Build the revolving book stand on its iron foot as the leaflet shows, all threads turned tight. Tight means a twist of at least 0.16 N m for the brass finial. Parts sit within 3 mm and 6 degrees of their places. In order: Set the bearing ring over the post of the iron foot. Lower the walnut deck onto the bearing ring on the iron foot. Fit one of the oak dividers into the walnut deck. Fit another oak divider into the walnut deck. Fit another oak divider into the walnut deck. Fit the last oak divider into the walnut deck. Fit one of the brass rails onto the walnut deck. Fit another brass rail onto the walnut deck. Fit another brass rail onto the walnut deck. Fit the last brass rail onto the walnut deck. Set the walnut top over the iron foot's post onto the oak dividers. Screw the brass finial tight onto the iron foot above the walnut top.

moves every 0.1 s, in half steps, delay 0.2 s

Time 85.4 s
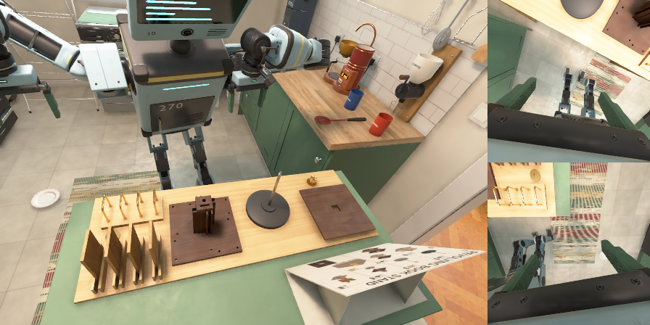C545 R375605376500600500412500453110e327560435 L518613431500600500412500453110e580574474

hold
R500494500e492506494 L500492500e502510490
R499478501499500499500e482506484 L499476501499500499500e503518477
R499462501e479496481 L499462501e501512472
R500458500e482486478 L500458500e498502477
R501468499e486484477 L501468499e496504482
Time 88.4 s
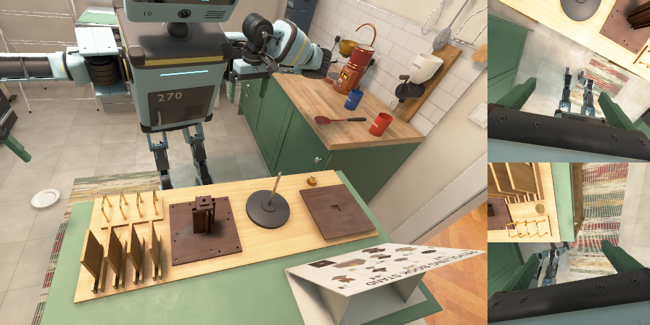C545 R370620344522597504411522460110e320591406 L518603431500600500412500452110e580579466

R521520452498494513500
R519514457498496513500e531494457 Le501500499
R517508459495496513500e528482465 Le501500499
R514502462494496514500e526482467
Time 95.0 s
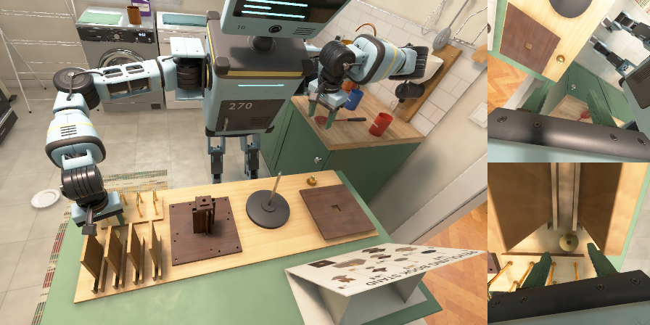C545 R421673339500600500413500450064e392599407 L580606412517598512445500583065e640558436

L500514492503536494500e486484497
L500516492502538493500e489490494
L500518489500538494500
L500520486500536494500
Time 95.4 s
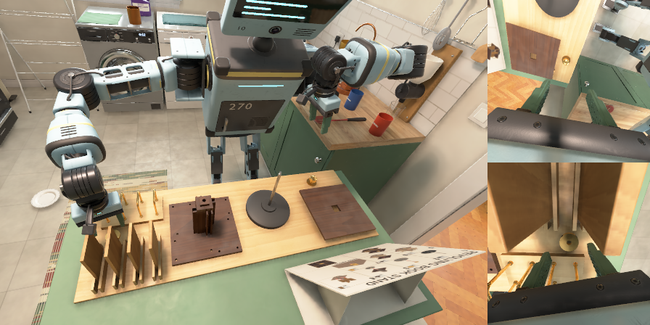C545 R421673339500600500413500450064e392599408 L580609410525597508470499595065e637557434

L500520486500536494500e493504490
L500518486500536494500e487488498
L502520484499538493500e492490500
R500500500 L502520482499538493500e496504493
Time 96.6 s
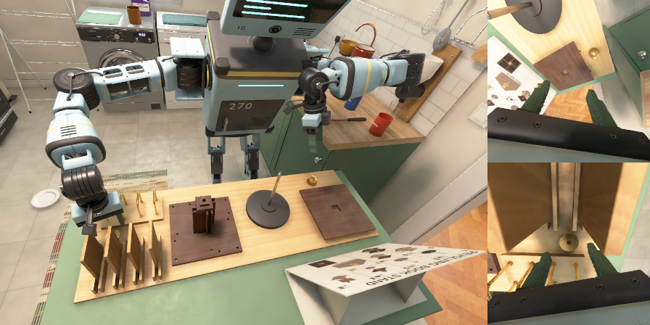C545 R421673339500600500413500450064e392599407 L581622399534592482548499588065e635561429

L499502499500502500500
L502510487499516499500
L505520476496530496500
L506524472496536496500
L505524470496538496500
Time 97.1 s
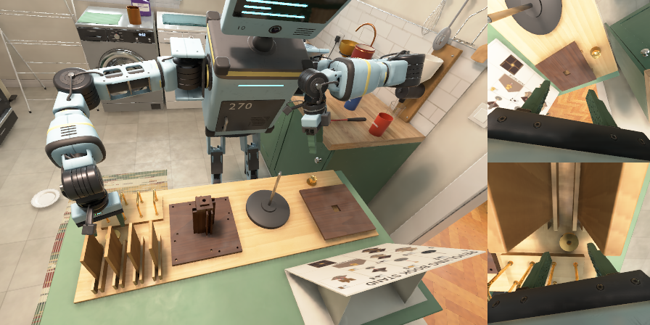C545 R421673339500600500413500450064e392599407 L581623398534592480552500585065e636562429

L504524472496538496500
L502524470493538496500e515514507
L504526469494538497500
L504526472494536497500
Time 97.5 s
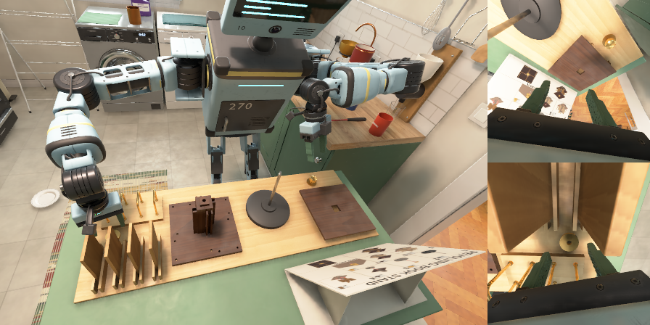C545 R421673339500600500413500450064e392599407 L582628392530590468574500568065e639567429

L502526473494536497500
L501524475494538497500
L499524479493538498500
L496526484493538498500
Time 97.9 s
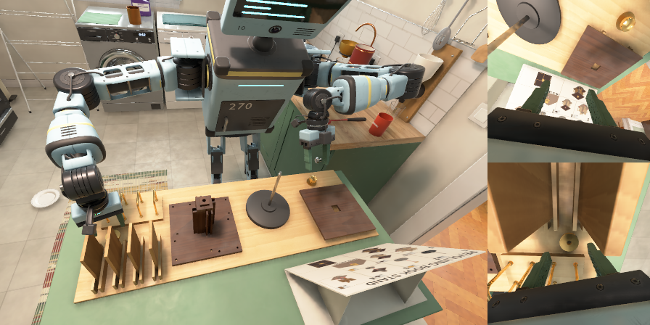C545 R421673339500600500413500450064e392599407 L583634385522588457590500544065e643571431

L495526489494536500500
L493524490493536501500
L490524496493538501500e522520523
L486524502493538501500e518514522
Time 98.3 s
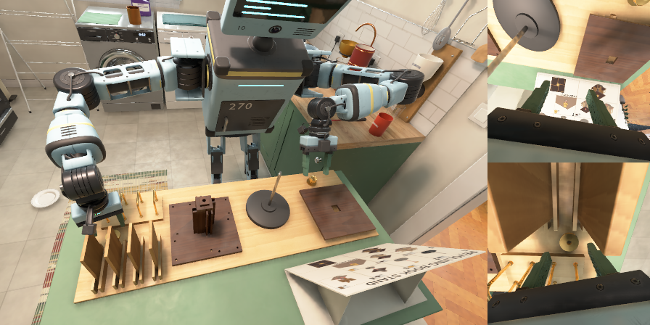C545 R421673339500600500413500450064e392599407 L582639381509585449598500517065e648577434

L483524508493536501500e521518522
L481524512493536501500
L481526518493538501500
L480524522494538503500
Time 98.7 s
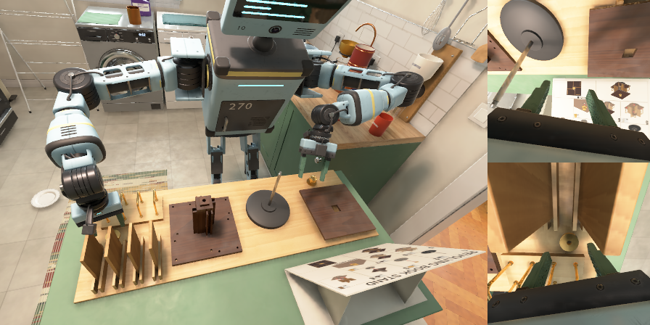C545 R421673339500600500413500450064e392599407 L579645381494582444599500489065e652581439

L475524526494536503500
L472522529494536503500
L472522532494538503500
L474522533494538506500
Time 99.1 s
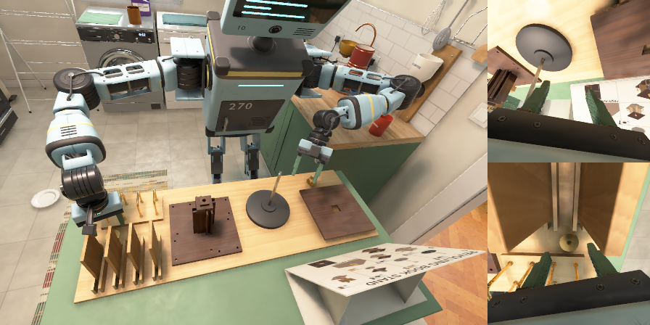C545 R421673339500600500413500450064e392599407 L574650386477580444592500462065e656586444

L475522535494536506500
L477520533496536504500
L478520532497538506500
L480520528497538506500
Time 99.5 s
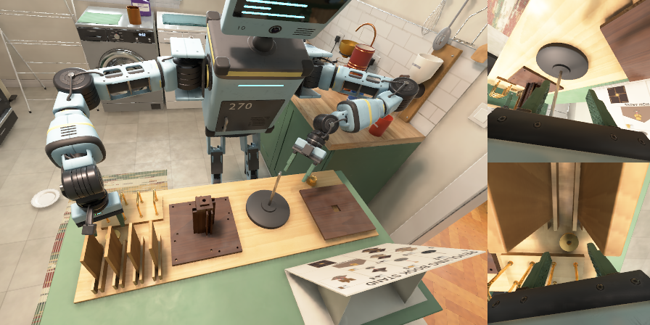C545 R421673339500600500413500450064e392599407 L569655393460576449578500438065e659590448

L482518525496536504500
L482518525497536506500
L485520522498538507500e481452474
L488518517497536506500e462428454
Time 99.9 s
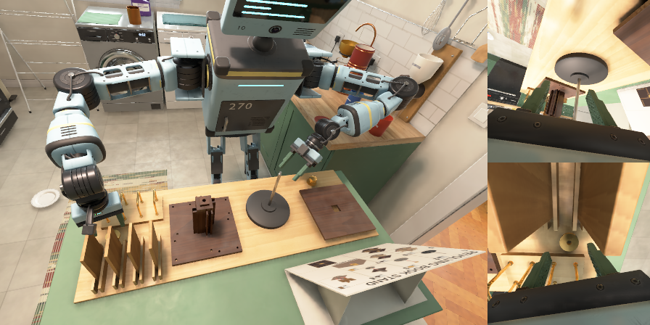C545 R421673339500600500413500450064e392599407 L564659399445573461558500418065e660589449

Re500498500 L493512510498530504500e452420449
L496510507499520501500
L497506503497510500500
L497504503499504501500
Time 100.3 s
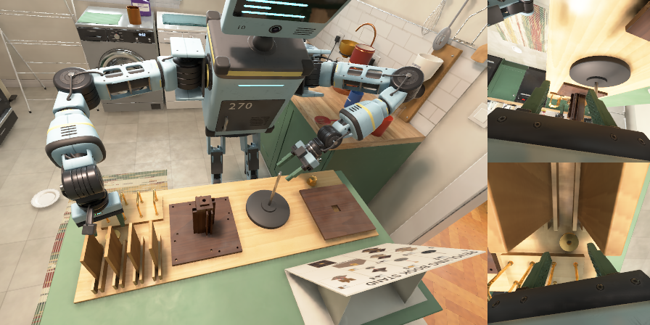C545 R421673339500600500413500450064e392599407 L561663403433570476534500406065e653576442

L500500500
hold
hold
hold
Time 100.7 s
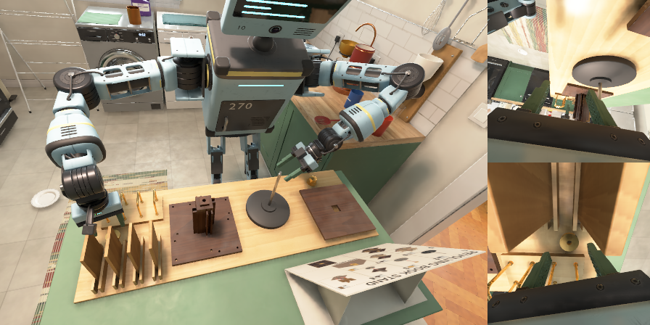C545 R421673339500600500413500450064e392599407 L561664404431569478530499405065e651574439

hold
R500532500500500500489
R499564499
R499564499
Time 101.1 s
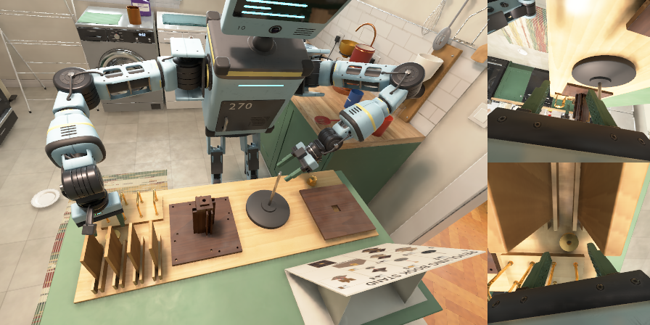C545 R421673339500600500413500450064e392599407 L561664404431569478530499405065e651574439

R500542500
R501520501
hold
hold
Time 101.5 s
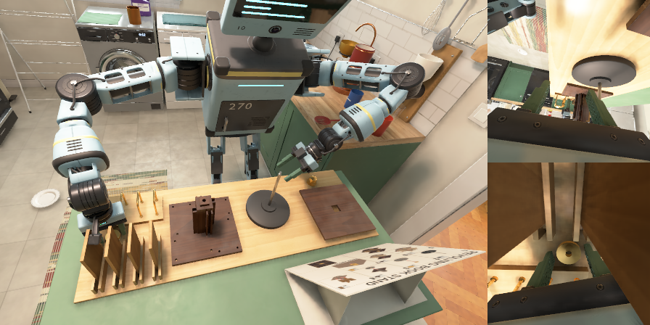C545 R421685339500600500413500450053e394602405 L561664404431569478530499405065e651574439

R500500500500500500477
hold
hold
hold
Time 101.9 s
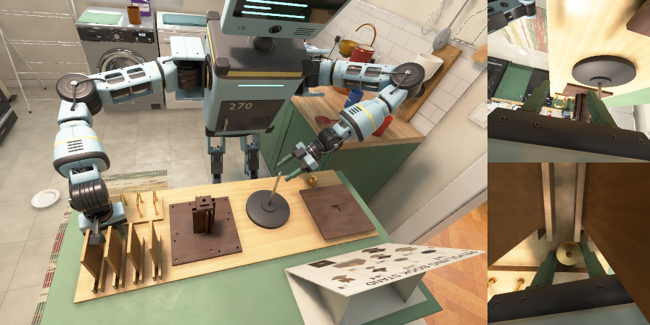C545 R421685339500600500413500450041e394602405 L561664404431569478530499405065e651574439

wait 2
R500474500
R503446500
R515422507
R531412515
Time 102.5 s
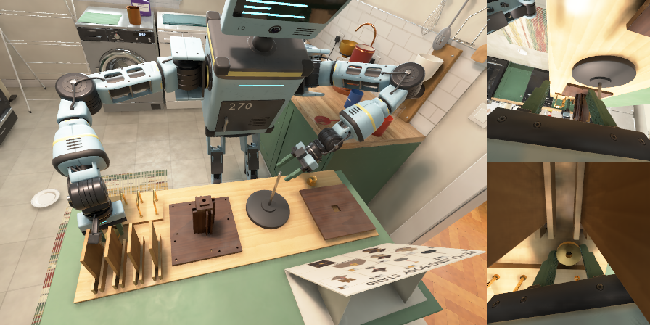C545 R421682339500600500413500450041e394601405 L561664404431569478530499405065e651574439

R552420528
R570438538
R584456544
R591470546e507490487
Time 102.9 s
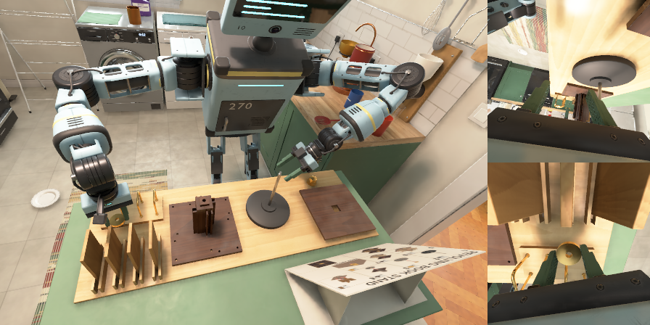C545 R429665344500600500414500450041e391598409 L561664404431569478530499405065e651574439

R594484549e512492480
R595492550e518494472
R595500553
R594502552
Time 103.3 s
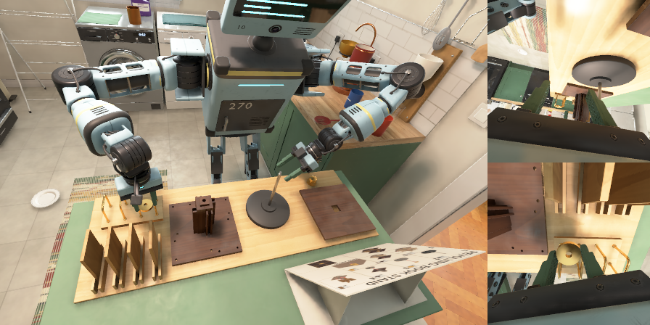C545 R449659354500600500414500450041e393596407 L561664404431569478530499405065e651574439

R594508552
R595512550
R594514549e551502446
R592518550e559500443
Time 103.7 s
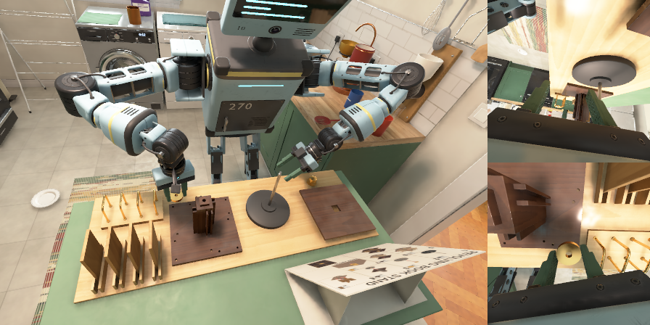C545 R469660365499600500414499450041e399596398 L561664404431569478530499405065e651574439

R592522550
R591526552501500499500
R591526552
R589530550
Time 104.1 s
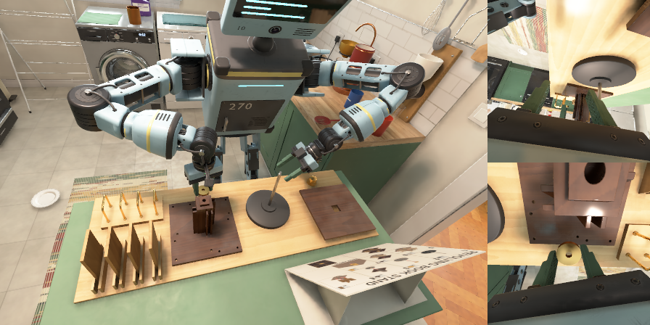C545 R489665376499600500414499450041e413598385 L561664404431569478530499405065e650574439

R588534549e596526458
R587540547e597528466
R580550543e594538477
R567558538e584544486
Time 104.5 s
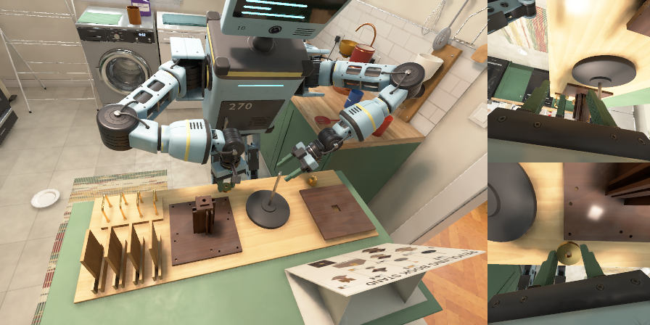C545 R509672386499600500413499450041e432603375 L561664404431569478530499405065e650574439

R539550524
R513534507
R500522500
R499514499
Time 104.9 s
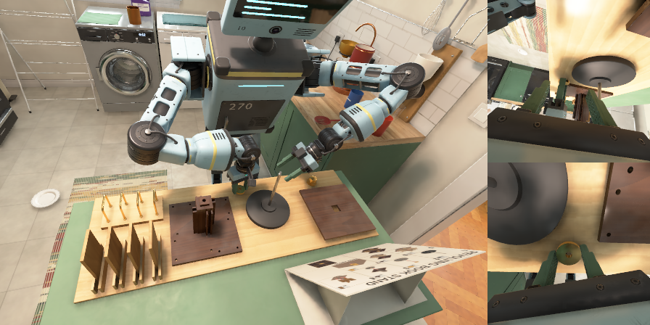C545 R521683393499600500413499450041e449612371 L561664404431569478530499405065e651574439

hold
R500502500
hold
hold
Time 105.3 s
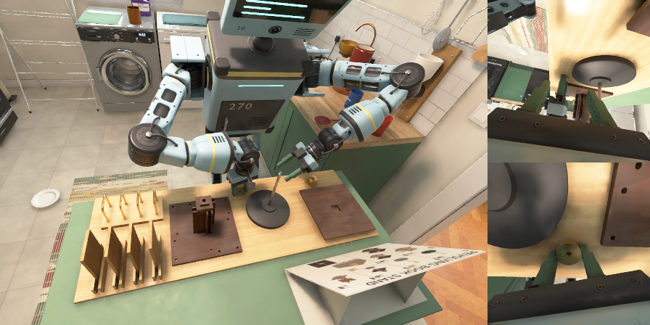C545 R521686393499600500413499450041e449614372 L561664404431569478530499405065e651574439

R500500500500500500512 L500490497501494501500
R500496500 L494480497503486500500e533540532
R500478500 L485478495501478499500e546580542
R500458500 L478478491500472500500e535592531
R495434489500504500500 L468478484497466500500e511582503
